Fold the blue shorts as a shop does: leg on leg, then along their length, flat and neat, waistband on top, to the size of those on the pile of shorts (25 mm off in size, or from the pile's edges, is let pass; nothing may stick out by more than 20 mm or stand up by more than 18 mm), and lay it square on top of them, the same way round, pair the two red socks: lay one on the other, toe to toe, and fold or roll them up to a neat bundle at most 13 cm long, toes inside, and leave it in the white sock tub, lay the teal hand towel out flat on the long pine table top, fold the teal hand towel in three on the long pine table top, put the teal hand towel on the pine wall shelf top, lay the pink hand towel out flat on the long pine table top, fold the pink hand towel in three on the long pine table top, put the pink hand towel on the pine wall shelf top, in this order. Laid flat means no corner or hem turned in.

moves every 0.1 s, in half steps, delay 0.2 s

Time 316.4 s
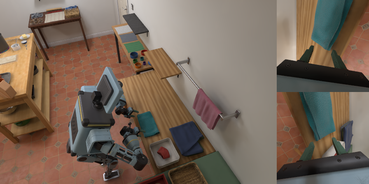C547 R492881466570567524563426522060e487840383 L477880523570567525437574478060e428836586

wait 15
R502500505499500506503 L504500497497502505503
R503500511495500513506 L507502495496502512507
R506502514492500519500 L510504494492500519500
R507504517492500523504 L511506492491500522503
R507504517493500526500 L511506492491500525500
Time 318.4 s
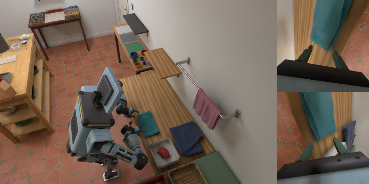C547 R493882468563575521571434525070e488839385 L478881522563575522429566475070e429835586

R506506514491500525504 L509506491491500527505
R507508513491500525500 L508508493489500526500
R507508513491500525504 L509508496490502524503
R506508510493500526500 L507510499491502525500
R506510505493500526500e507486508 L507510499491500525500
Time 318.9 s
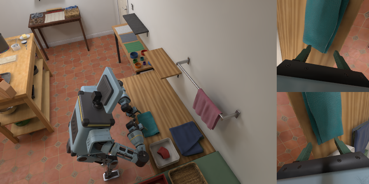C547 R495883472545588515583453528078e490837389 L480883520545588515417547471078e431833585

R507510504491500525500 L506510501491500525500
R507512504491498525500 L508512502490500524500
R506514501491498525500 L505514503490500524500
R504518500491500525500 L504518502491500525500e508496493
R504522502492500523500 L504520502491500525500
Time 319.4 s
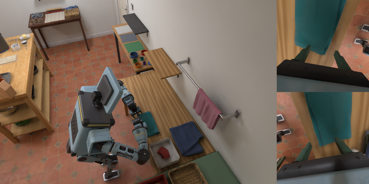C547 R496887473520598507592479532078e492834391 L482886521521598507408522469078e432833584

R502528501493500521500 L504524502492500520500
R500528500494500515500 L500528500494500515500
R500526500495500509500 L500524500497500510500
R500516500 L500514500
R500506500499500502500
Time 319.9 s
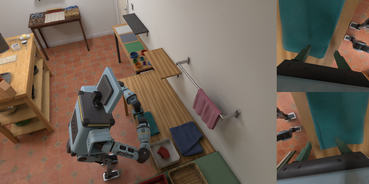C547 R497893473506600502594494532078e492837394 L483892521506600502405506468078e433834582

hold
hold
L500502500
R501502498
R501504498 L500504500
R500504500
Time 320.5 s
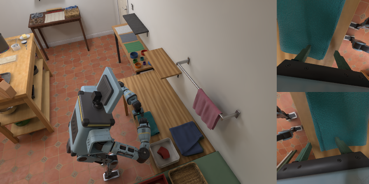C547 R497894473505600502594495532078e492837395 L483893521506600502405506468078e433835582

R500504500 L500504500
L500504500
R500504500 L500504500
L500502500
R500504500 L500504500
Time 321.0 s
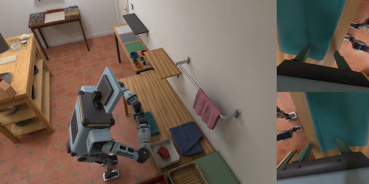C547 R497895473505600502594495532078e491838394 L483894521506600502406506468078e433835581

hold
R500504500 L500504500
R502504501
R500504500 L500504500
R500504500 L500504500
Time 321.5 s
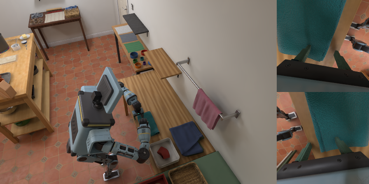C547 R497896473505600502594495532078e491838395 L483895521506600502406506468078e433836581

R498504499 L496504498
R492502498 L492502498
R485502494 L485502494
R480502492 L477502492
R477504492 L473504491
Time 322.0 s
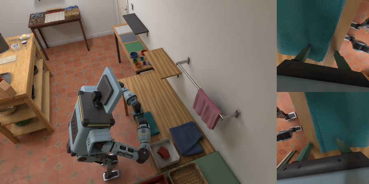C547 R495896472505600502594495532078e491839394 L481895520506600502406506468078e432836582

R475504491 L473504491
R475504491 L472504490
R475504491 L472504490
R473504491 L473504491
R474504489 L473504491
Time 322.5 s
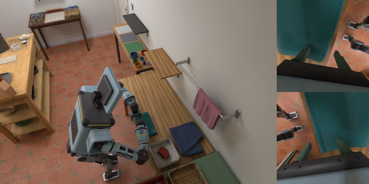C547 R490897470505600502594494532078e490840392 L475896518506600502406506468078e431838583

R476504490 L472504490
R475504491 L472504490
R473504491 L472504490
R473504491 L472504490
R477504492 L475504491
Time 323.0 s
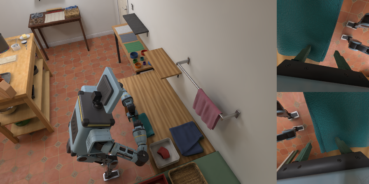C547 R482897468506600502594494532078e489841390 L467896515507600502406507468078e429839584

R481504492 L479504493
R488504496 L487504495
hold
R498504499
hold
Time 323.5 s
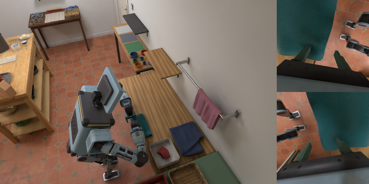C547 R479897467506600502594494532078e488842389 L463896514507600502406507468078e428840584

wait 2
R498496499500500500500 L498496499
R498488499501500498500 L498486499500500500500
R500484500503500495500 L500484500503500495500
R502486501504500488500 L502488501506500489500
R503494499506500480500 L502496501508500481500
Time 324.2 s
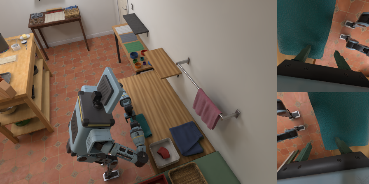C547 R478895466508600503594491532078e488841389 L462894514508600503406509468078e429840584

R503502499509500475500 L502502501509500475500
R502508501509500473500 L500506500509500473500
R502508501509500473500 L502508501509500473500
R502510501509500473500 L502510501509500473500
R502510501509500473500 L502510501510500472500
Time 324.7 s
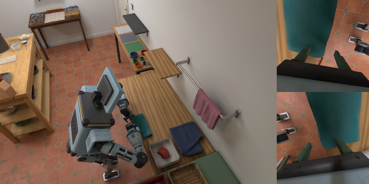C547 R479895467530595510590468531078e487843387 L463894514530595510410531469078e428841584

R502510501510500472500 L502510501510500472500
R504510502509500471500e494514503 L502508501509500473500
R504508502508500472500 L502508501511500474500
R505506503509500473497 L502508501512500473500e505512487
R504508500509500473497 L504506500510500472500e505512487
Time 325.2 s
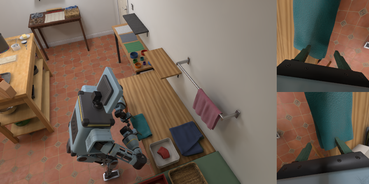C547 R480898467553583518578444527078e485848388 L463897514553583518422556473078e427846581

R506506501510500472500 L506504501509500473497
R508506502510500472500 L507506504509500473500
R508506502509500473500 L510506503510502472500
R510504503509502473500 L510506503510502472500
R510506503509502473497e494516511 L510504503509500473500
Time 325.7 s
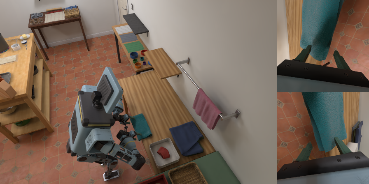C547 R482899467573564525561423521075e482853388 L465898515573564525439577479075e428850577

R509506505509500473500 L511504506509500473500
R512504504509500473500 L513504505509500473497
R510504503508500477500 L512504504509500478500e489520490
R506502501505500482490 L508502502506500485490e485522494
R502498501 L503500504504500493500e487516500
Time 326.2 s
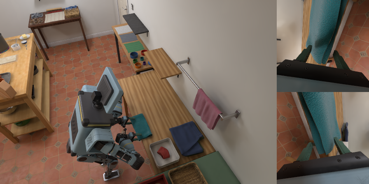C547 R485900468586541530538409513065e479857391 L469899516586541529461591487065e427854574

R500496500501500498489 L501496503502500496489e487510502
R500492500 L498492499e486508504
R496492498500500500490 L496492498500500500489e486510504
R494492499500500500489 L495492497e486510504
R496492500500500500490 L496492498500500500490e487510502
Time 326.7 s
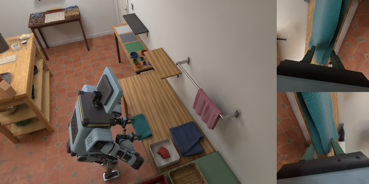C547 R484899468587538530536408512041e479857391 L468898516587539530463592488039e424858574

R496494500 L496494500e487510502
R496494498500500500490e495506493 L496494500500500500490e487510502
R496494498e493506492 L496496498500500500490e486510502
R496498498500500500492 L496498498500500500492e484512501
R496502498 L496502498e484512501
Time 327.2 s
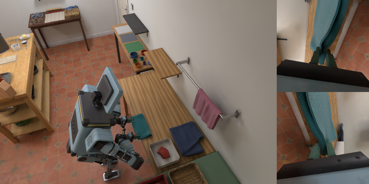C547 R483897468587538530536408512017e479858390 L467896515587539530463592488021e420860575

R496504498500500500492 L496504498500500500490e484514501
R496506498 L496504498e484512501
L496508500e484512501
R498506499
L498504499499500502497
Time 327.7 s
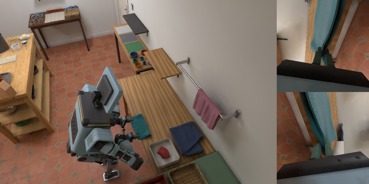C547 R483897468588537530536407512013e478858390 L467897515587538530464593488012e416863575

R498504499499500502504 L498504499499500502505
R498504499498500504490 L500504500499500502490
hold
R500504500499500502494 L497508501498500504495
R500506500499500502494 L497508501498500504495
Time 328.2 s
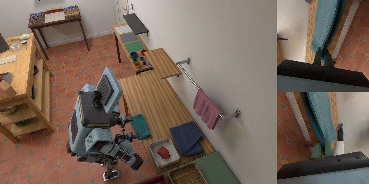C547 R482897468588537530536407512012e478859390 L467896515588537530465593488009e416864575

R498504499499500502494 L498506499498500504495
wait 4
L497508501
hold
hold
R501490498496498503500 L498492499e492504503
R503474499 L500476500e494502503
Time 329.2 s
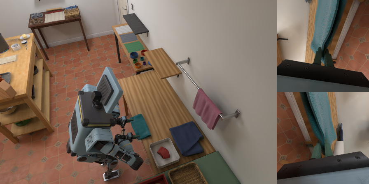C547 R482897468588537530535407511012e478859390 L467896515588537530465593488009e416864575

R506456501 L504460502e505492507
R509444505499500502500 L509444505e514482507
R513440505 L512440507502500501500e519478508
R517442507499500502500 L518442509501500503500e519476508
R520444508 L522444509e519476508
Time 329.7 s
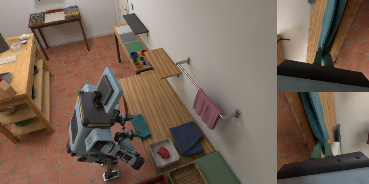C547 R484885468587539530537408513012e482854390 L468885516587539530463592488009e417861577

R526444511 L526444511e520474508
R529444513499500502500 L527446512499498502500e520472508
R531444514 L531446514
R531446514 L534446513
R533448515499500502500 L534446513
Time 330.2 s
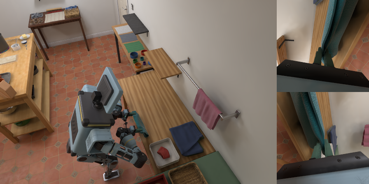C547 R491870472586541530538409514012e487845391 L476870519586541530461591487009e422854579

R533446515 L533446515499500502500
R533446515 L533446515
R531444514e517462507 L531446514e518464509
R529444513e517460507 L529446513
R527444512 L527444512
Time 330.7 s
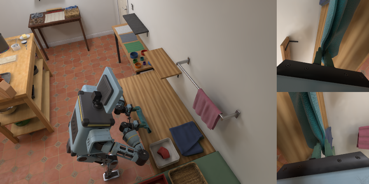C547 R500856476586541530539409515012e491837392 L485855523586542530461591487009e427845582

R527446512 L527444512
R527446512 L529444513
R529444513 L529446513
R528444515501500498500 L529446513
R527444514 L529446513501500498500
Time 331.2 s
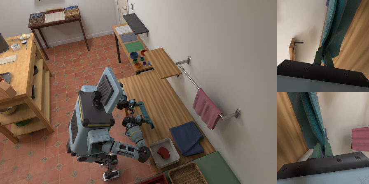C547 R508841479586542530539409515012e494828393 L493840526586541530461591487009e431837583

R527444512e510464507 L529444513e511464506
R527444512501500498500e508462506 L527444512e511462506
R527444512e507466508 L527444512e510466503
R527446512e506470510 L527446512501500498500e511468501
R527444512e505470512 L527444512
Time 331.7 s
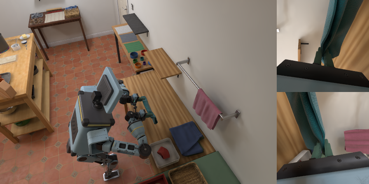C547 R516825483587540530538408514012e496819396 L500825529586541530461591487009e434828583

R527442512501500498500e504468509 L526444511
R525442513 L526442511499502497500
R523444512501500498500 L524442510
R524442510 L523442512501500498500
R524442510502500496500 L524442510
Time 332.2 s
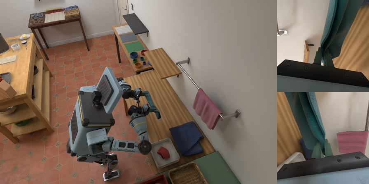C547 R524809486587539530537408514012e498810399 L508808533587539530463592488009e437819583

R522440509 L522442509502500496500
R520442508502500496500 L522442509
R520440508 L521440511500500496500
R519440510502500496500 L519440510501500494500
R519440510502498496500 L519440508
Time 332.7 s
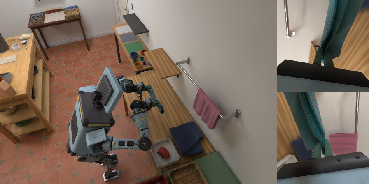C547 R530794489588537530535407512012e498803402 L514793535588537530465593488009e439810581

R520440508500500496500e497466510 L519440508502500496500
R519438508500500496500e496464512 L520438508502500496500
R516440508502500496500e496466512 L518440509503500495500
R514452507502500496500 L514450507
R511464506 L511462506
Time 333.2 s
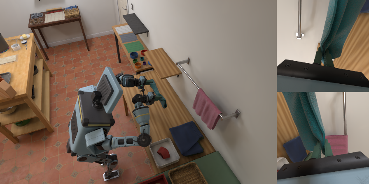C547 R535778491589534531532406512012e497794406 L519777537589534531468594490009e441801578

R505480503 L505478503499500497500
hold
R500500500 L500500500501500498500
hold
L500500500501500498500
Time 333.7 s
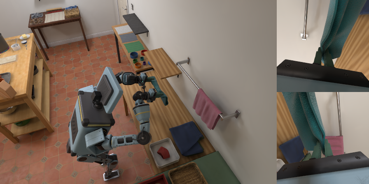C547 R536773492589533531531405511012e497791407 L521772538589533531469594490009e442798577

hold
hold
hold
hold
hold
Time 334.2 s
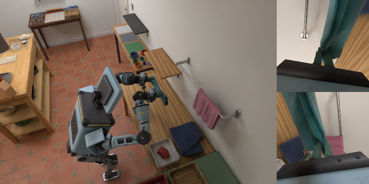C547 R536773492589533531531406511012e497791407 L521772538589533531469595490009e442798577

hold
hold
hold
hold
B501502500
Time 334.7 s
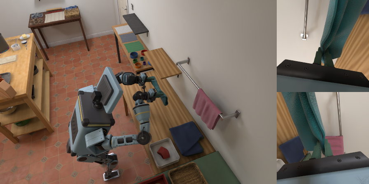C547 R536773492589533531531406511012e497791407 L521772538589533531469595490009e442798577

B502506500
B504510500
B505514500
B506518500
B506521500
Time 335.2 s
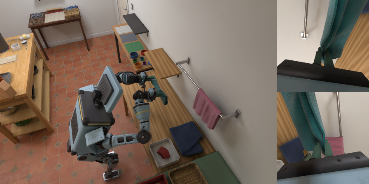C547 R537773497589533531531406511012e497791411 L521772543589533531469595490009e442798581

B507523500
B508526500
R500500500 B510529500
B511532500
B511534500
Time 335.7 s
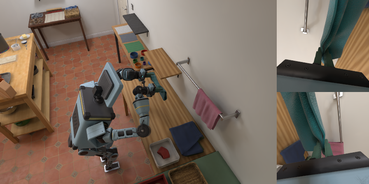C547 R536773510589533531531405511012e496791425 L521772556589533531469595490009e442798595

B511535500
B512536500
B512538500
B512539500
B512539500
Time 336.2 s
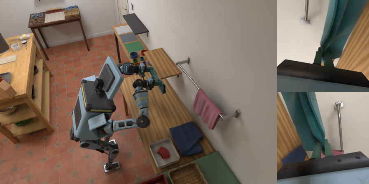C547 R536773533589533531531406511012e496791446 L520772579589533531469595490009e441798616

B513538500
B512537500
B512537500
B512536500
B511534500
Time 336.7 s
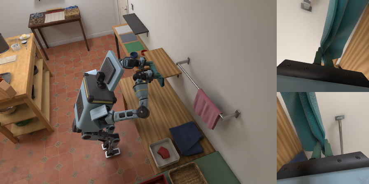C547 R536773552589533531531406511012e496791468 L520772599589533531469595490009e441798638

B510532501
B510530501
B509528500
B508525499
B507521500
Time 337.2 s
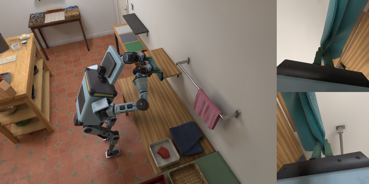C547 R535773572589533531531406512012e495791486 L520772619589533531469595490009e440798656

B506518500
B505515500
B503512500
B502508500
R499500497
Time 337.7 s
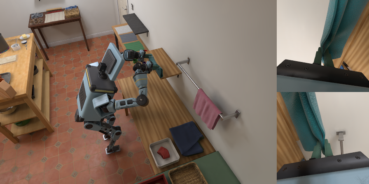C547 R535773581589533531531406512012e495791496 L519772628589533531469595490009e440798666

hold
hold
hold
hold
hold
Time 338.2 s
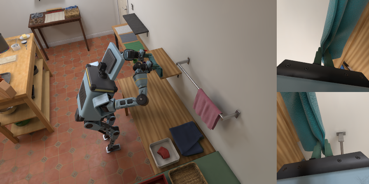C547 R535773581589533531531406511012e495791497 L519772627589533531469595490009e440798667

hold
hold
hold
hold
hold
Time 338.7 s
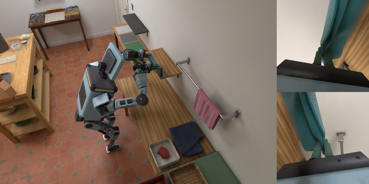C547 R535773581589533531531406511012e495791497 L519772628589533531469595490009e440798667

hold
R508500502 L507500504
R515500506 L516500508
R524500510 L524500510
R529500513501500498500 L529498513501500498500
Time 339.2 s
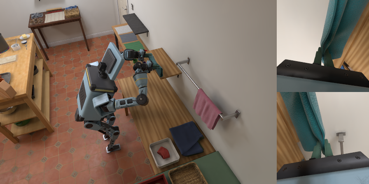C547 R536773582589533531531406511012e495791497 L521772628589533531469595490009e440798667

R532500512 L531498514
R532498512 L531498514
R532498512 L531500514
R532500512501500498500 L531500514502500496500
R533500511 L531500514
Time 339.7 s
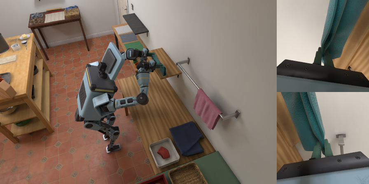C547 R545773585589532531530405511012e495792500 L529772632589532531469595490009e441798665

R533498511 L533500515
R532498512 L533498515
R532500512501500498500 L531498514499500497500
R533500511 L529498513
R533500511 L531500514
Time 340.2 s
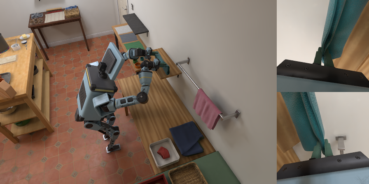C547 R554773589590531531530405510012e495792504 L538772636590531531470595490009e443798663

R535500511501500498500 L535500514502500496500
R536500512 L537500515
R540502514501502498500 L539502516
R541502512 L539502516
R541502512501500498500 L540502514502500496500
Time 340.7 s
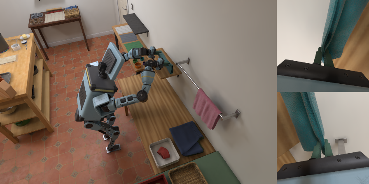C547 R564773592590530531529405510012e495792510 L548772639590530531471595490009e445798659

R541502512 L539502516
R538504513499500497500 L537504515
R535506511500500496500 L535506514502498496500
R529506509 L530506511
R526508507 L524506510
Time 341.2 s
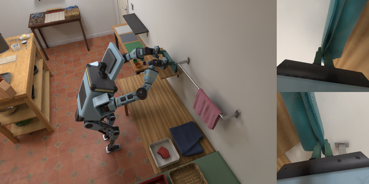C547 R575774596591529531527404510012e494792517 L559773643590529531473596491009e448796653

R518506505 L516506508
R512510504501500498500 L511510506500500496500
R508520502e504504497 L507522504
R504534500 L505532503501500498500
R499534497498500504500 L499534502501500503500
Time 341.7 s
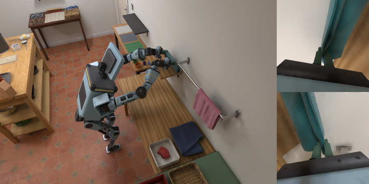C547 R579778598591527532526404509012e493793519 L564777644591527531474596491009e449797650

R493532496498500508500 L490530497499500506500
R480524492497502510500 L479526493495500509500
R470524489496502512500 L471526491494500511500e494504520
R470526489496500512500 L469524490496500512500
R474528489495500513500 L472526490496500512500
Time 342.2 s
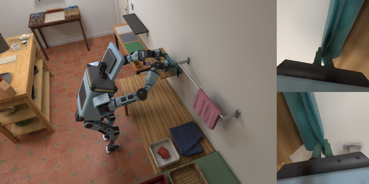C547 R575785596589534531532406511012e495796515 L560785643589534530468594489009e448801654

R474528489495500513500 L473528491495498513500
R476526490493500512500 L475528491495498513500
R476528490493500512500 L475528491495500513500
R477530492495500513500 L475530491494500515500
R479530493495500513500 L477530492495500513500
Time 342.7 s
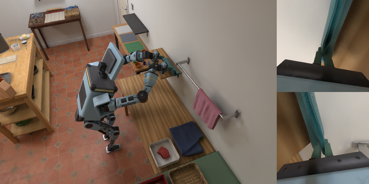C547 R568793594585545529542411515012e495799511 L553792640585544529458590486009e446804658

R480530492496500512500 L480530494495500513500
R481530492496500512500 L480532494495500513500
R483532493496500512500 L483532493496500512500
R487528495497500510500 L487528495497500510500
R491522495 L490522497498500508500
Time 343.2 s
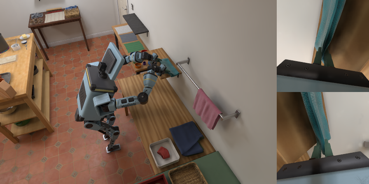C547 R563801592579554528551416518012e496801509 L547800639580554527449584483009e445807660

R495510497498500504500 L494512499
hold
hold
hold
R497502501 L497502501498500504500
